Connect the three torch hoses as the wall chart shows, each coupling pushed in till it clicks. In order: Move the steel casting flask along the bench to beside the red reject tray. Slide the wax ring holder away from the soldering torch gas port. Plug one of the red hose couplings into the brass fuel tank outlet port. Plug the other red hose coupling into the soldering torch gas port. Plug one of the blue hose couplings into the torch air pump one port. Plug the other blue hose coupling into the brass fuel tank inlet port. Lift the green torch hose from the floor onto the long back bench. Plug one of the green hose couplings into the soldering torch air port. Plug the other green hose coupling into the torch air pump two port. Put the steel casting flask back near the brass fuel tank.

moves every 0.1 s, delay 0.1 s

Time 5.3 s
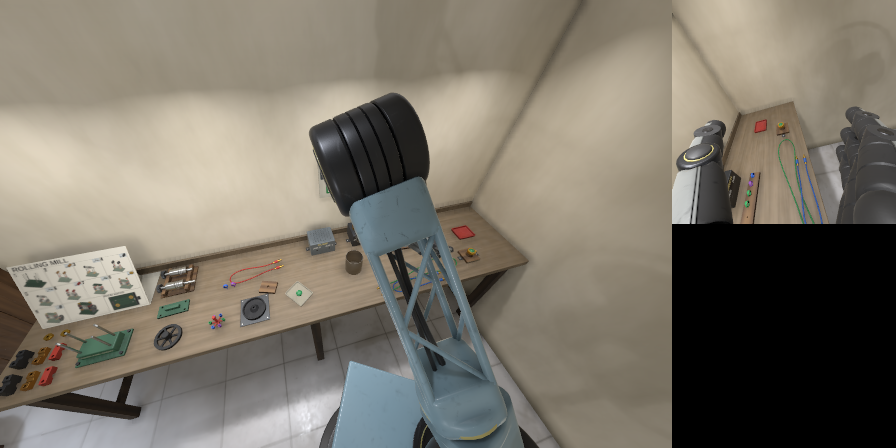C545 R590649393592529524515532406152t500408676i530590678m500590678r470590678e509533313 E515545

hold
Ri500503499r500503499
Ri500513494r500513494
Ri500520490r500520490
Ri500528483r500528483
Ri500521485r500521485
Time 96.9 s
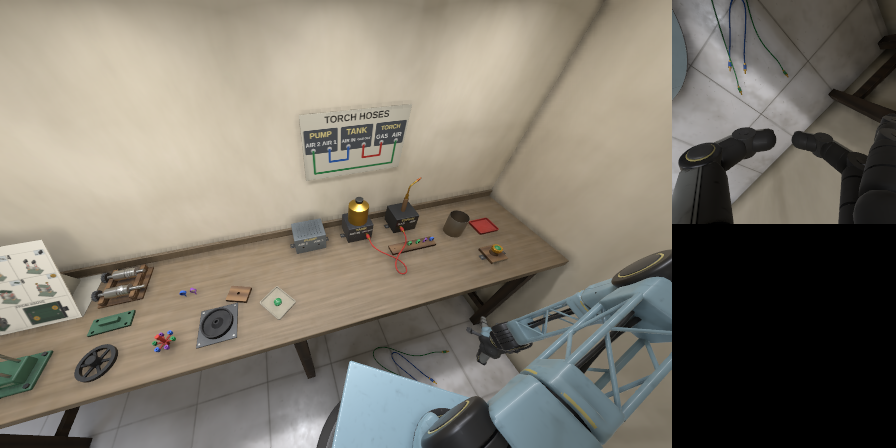C545 R667781331519597514556477580018t500478658i530623658m500520660r470624657e663600305 E515545

R486530493498502500500e507533498
R485529493498502500500e506532498
R485528492498502500500e505531498
R485527492497502501500e503530499
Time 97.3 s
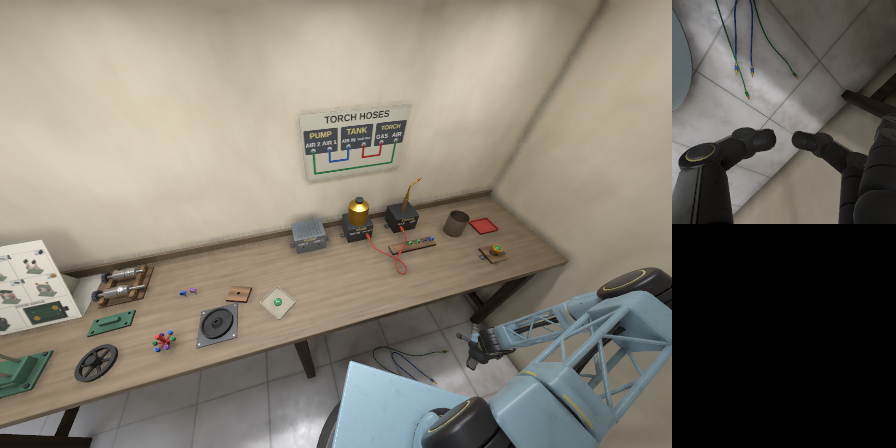C545 R661794328519598510559480578018t500478658i530623658m500520660r470624657e666614304 E515545

R485525491497502501500e504528496
R485523491497502500500e503527497
R486521492497502500500e502524497
R485520492497502501500e501525497
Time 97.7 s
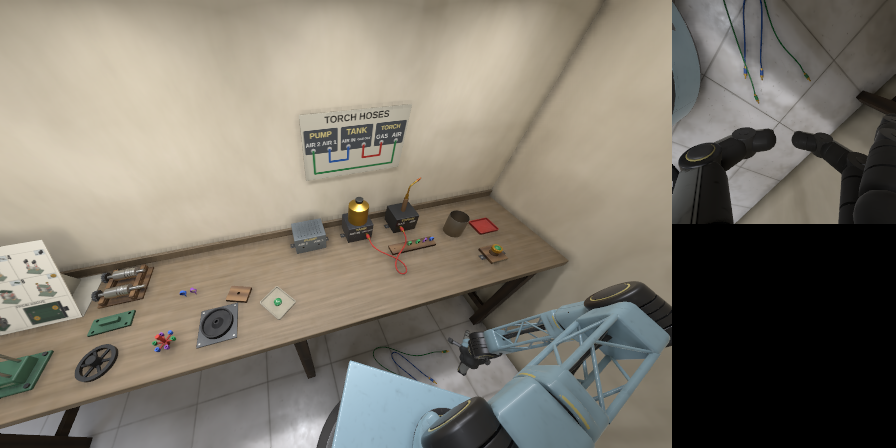C545 R655806324518598505562484577018t500478658i530623658m500520660r470624657e667626303 E515545

R487518492498502501500e501520497
R488516493498502501500e500519498
R488514493498501500500e500517498
R489512494498501500500e500514498
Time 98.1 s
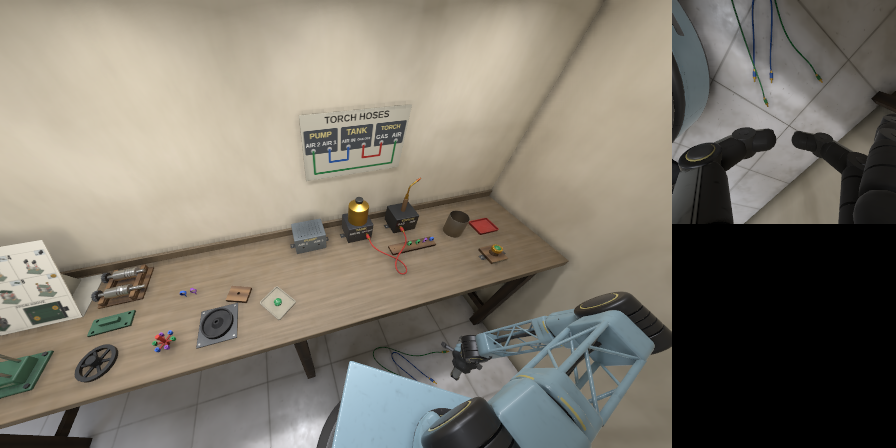C545 R649813320517599501564488576018t500478658i530623658m500520660r470624657e668635302 E515545

R490510495498501501500e500511498
R493508496e500509498
R494506496499500500500e500508498
R496504497499500500500e500505499
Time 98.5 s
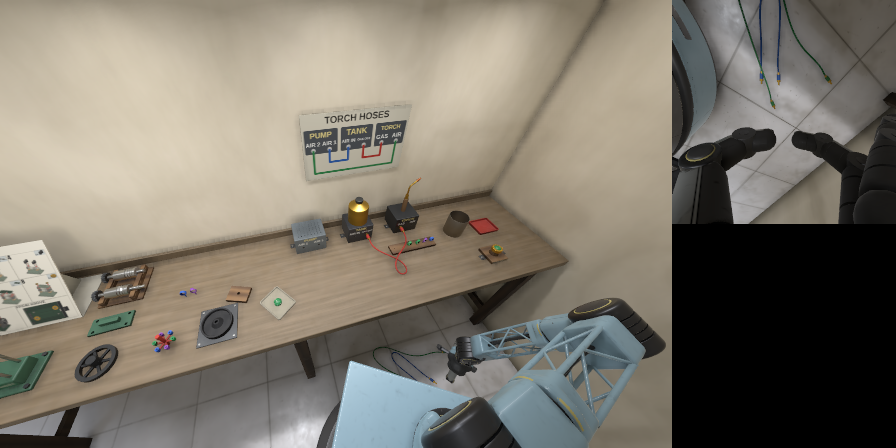C545 R645818318516599498565491575018t500478658i530623658m500520660r470624657e667641301 E515545

Re500503499
R500501500
R500500500
hold
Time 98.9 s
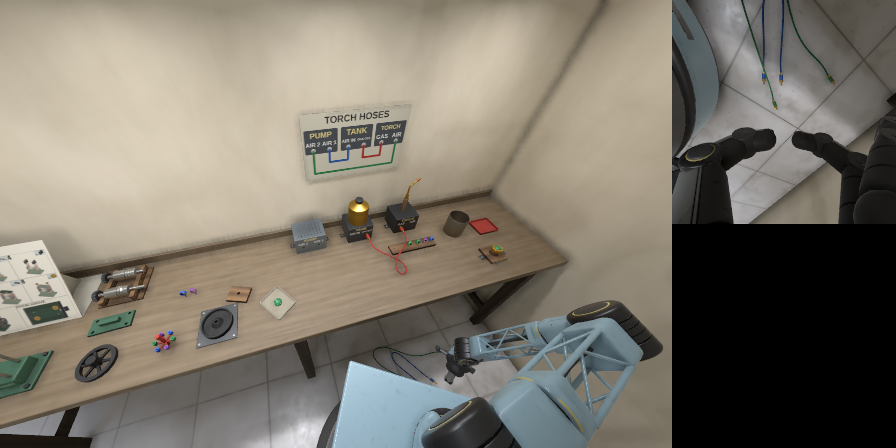C545 R644819317516599497565491575018t500478658i530623658m500520660r470624657e668643301 E515545

hold
R500500500
R500504500e500504501
R500510500e500510501
R500513500e500513500
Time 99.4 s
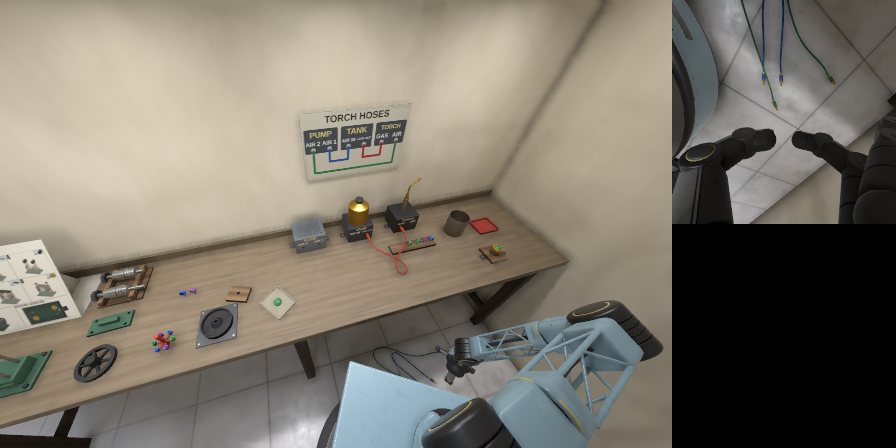C544 R644819317516599497566491575018t500478658i530623658m500520660r470624657e668641301 E515545

R500508500
hold
hold
hold
